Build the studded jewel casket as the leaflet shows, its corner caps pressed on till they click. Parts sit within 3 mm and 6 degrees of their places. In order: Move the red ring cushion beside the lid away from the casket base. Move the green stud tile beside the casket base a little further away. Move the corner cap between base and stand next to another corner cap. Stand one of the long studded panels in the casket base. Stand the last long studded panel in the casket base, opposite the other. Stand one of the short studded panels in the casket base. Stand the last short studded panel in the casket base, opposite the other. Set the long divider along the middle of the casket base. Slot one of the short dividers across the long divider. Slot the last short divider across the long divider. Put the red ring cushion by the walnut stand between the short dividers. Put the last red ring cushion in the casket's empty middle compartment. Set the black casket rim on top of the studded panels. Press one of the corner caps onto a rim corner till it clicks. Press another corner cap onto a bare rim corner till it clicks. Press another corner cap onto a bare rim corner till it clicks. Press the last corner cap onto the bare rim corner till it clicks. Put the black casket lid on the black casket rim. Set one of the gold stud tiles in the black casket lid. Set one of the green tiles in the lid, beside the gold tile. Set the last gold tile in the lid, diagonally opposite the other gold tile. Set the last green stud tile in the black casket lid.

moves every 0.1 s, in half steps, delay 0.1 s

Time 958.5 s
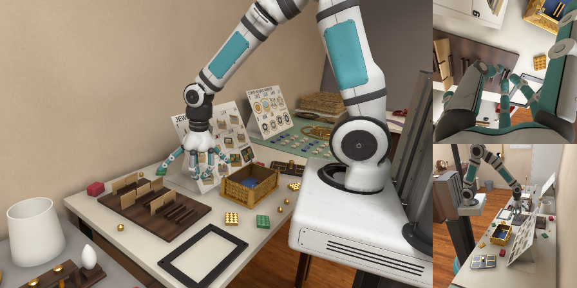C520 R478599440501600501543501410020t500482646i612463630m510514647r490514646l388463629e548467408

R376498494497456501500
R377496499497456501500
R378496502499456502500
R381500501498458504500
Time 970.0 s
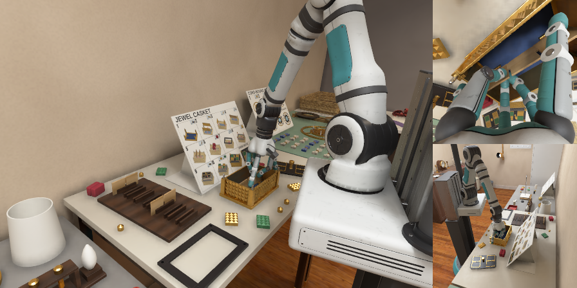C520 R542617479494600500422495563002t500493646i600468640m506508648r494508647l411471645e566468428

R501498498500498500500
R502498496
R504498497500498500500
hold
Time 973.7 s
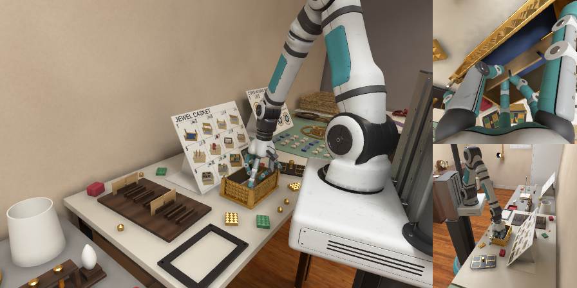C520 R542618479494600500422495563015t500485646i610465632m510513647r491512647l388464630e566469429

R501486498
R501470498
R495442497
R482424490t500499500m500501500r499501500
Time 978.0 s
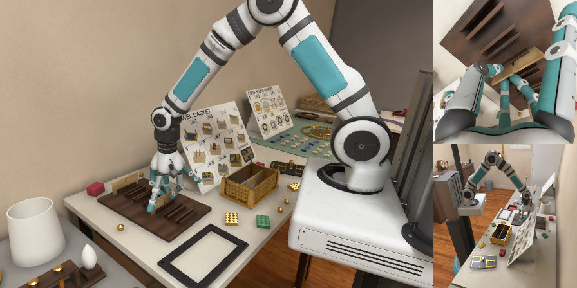C520 R464617439500600500418500557020t500482647i609465632m511515647r490514647l389464631e529479413

hold
Rt500504500m498497500r503496500
Rt500506500m497496500r504495500
Rt500506499m497496500r504495499
Rt500506500m497495500r504494499
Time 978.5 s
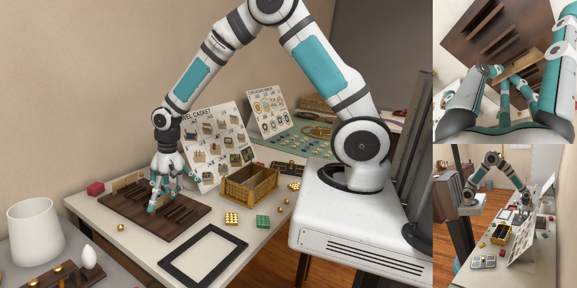C520 R464617439500600500418500557012t500486647i609465632m509512647r492511648l389464631e529479413

Rt500505500m497495500r504495500
Rt500505500m496495499r504494501
Rt500501499m495494501r503496501
Rt500503499m494494501r503496498
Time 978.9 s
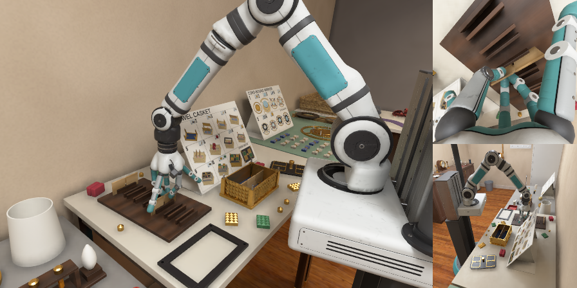C520 R464617439500600500418500557004t500490648i609465632m507508648r494508650l389464631e529479413

Rt500506497i502499498m496496496r505494495l500500499
Rt500509495i498500501m494494492r507492493l503501503
Ri495501504l506502505
Ri494502504m495495494l506502505
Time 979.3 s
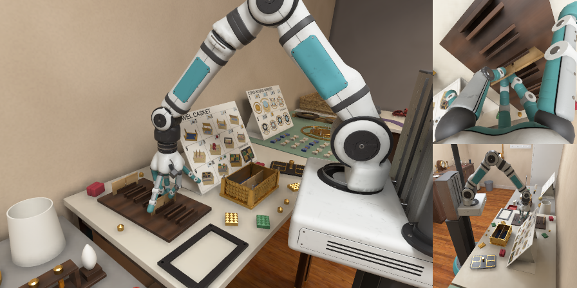C520 R464617439500600500418500557002t500491647i607465635m507507648r494507649l392465634e529479413

Ri496501503l506502504
Ri498501501l505502504
Rl504501503
R502490501i501500499l505501503
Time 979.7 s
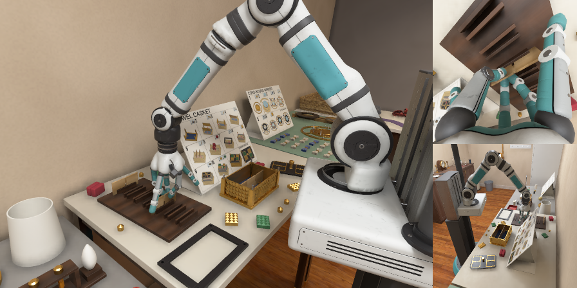C520 R464617439500600500418500557002t500492647i598468641m507507647r495507649l398467639e529479413

R502474501l501500501
R507446504500498500500l501500500
R515416506500492500500l501501501
R539408517500474500500
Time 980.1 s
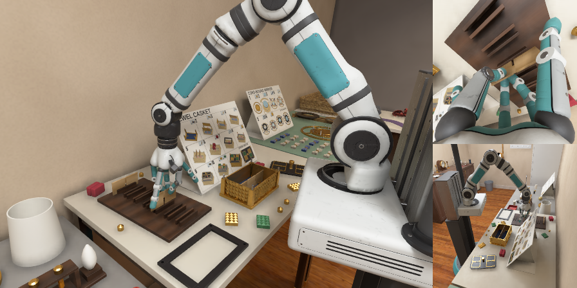C520 R465609439500600500417500556002t500492647i595469643m507508647r495507649l402468641e535474411

R573424533500450500500l502501501
R599452548498432499500l499499499
R610476553500426500500l498499499
R611490552501424498500l501500500
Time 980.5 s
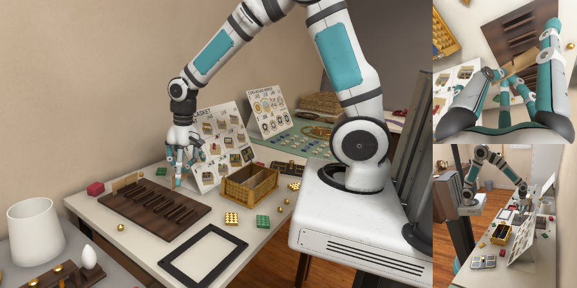C520 R481595447499600500402499520002t500492647i595469643m507508647r495507649l402468641e552466410

R612494550501424498500l501500500
R611494552501424498500l499500499
R611492552501424498500
R607494550501426498500
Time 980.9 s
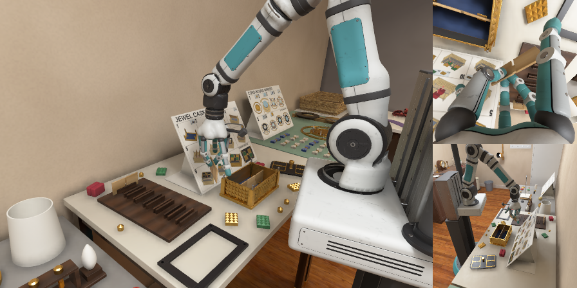C520 R504594458499600500406499465002t500492647i595469643m507508647r495507649l406469644e563463409

R602506547501430498500
R595518543501434498500
R566528529501456498500
R531534515501480498500
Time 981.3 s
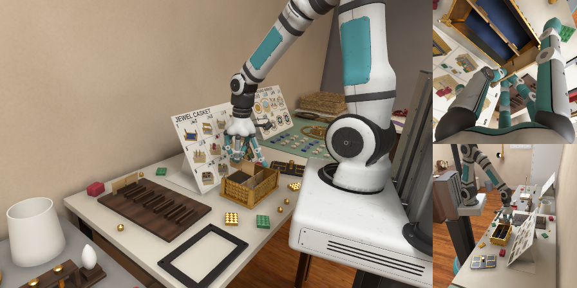C520 R525596467499600499434499424002t500492647i595469643m507508647r495507649l405469643e568462410

R507526504
hold
hold
hold
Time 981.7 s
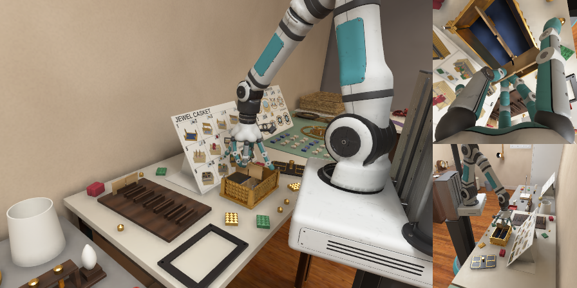C520 R526600468500600500438500422002t500492647i595469643m507508647r495507649l405469643e567463412

R502500501
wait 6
R501498498
hold
hold
R501498498501498503500
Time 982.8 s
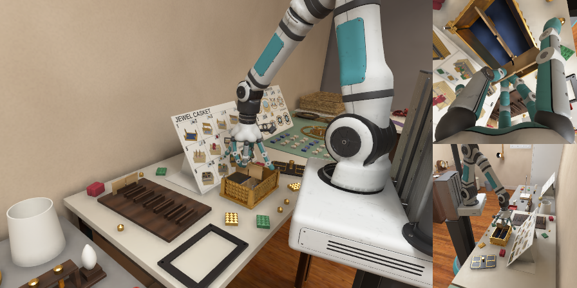C520 R526600468500600500438500422002t500492647i595469643m507508647r495507649l405469643e567463412

hold
R503498499500500504500
R502498501500500504500
R502502501500500504500
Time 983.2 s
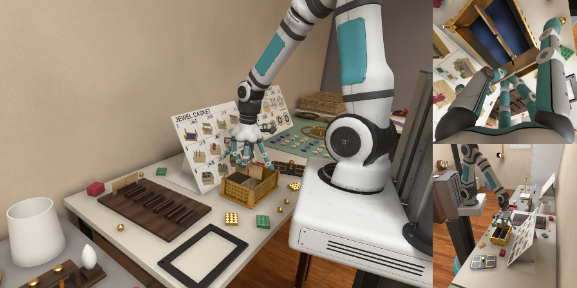C520 R526600468497600500439498421002t500492647i595469643m507508647r495507649l405469643e568462412

R500508500498500504500
R501512498
R500512500
R503508499
